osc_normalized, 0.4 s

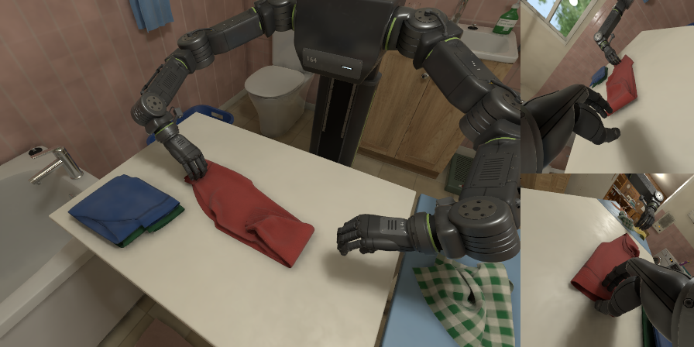R 588 -169 15, 0 9 -100, -1 100 9, 25, tips 13 21 105, 18 59 105, 4 59 105, -11 58 103, -23 59 91. L 607 286 78, 10 -27 -96, -21 94 -28, 26, tips 12 -19 105, 18 -58 105, 3 -59 105, -11 -59 102, -23 -61 91. Base. Camera 923 292 540, -57 -41 -71, -57 82 -2

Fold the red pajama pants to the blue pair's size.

[-0.001, 0.029, -0.001, 0.000, 0.000, 0.000, 0.70, 0.001, 0.036, -0.001, 0.000, -0.041, 0.001, 0.000, -0.036, -0.002, 0.000, -0.046, -0.005, -0.001, -0.040, 0.000, 0.000, 0.000, 0.000, 0.000, 0.000, 0.000, 0.35, 0.000, 0.000, 0.000, 0.000, 0.000, 0.000, 0.000, 0.000, 0.000, 0.000, 0.000, 0.000, 0.000, 0.000, 0.000, 0.000, 0.000, 0.000]
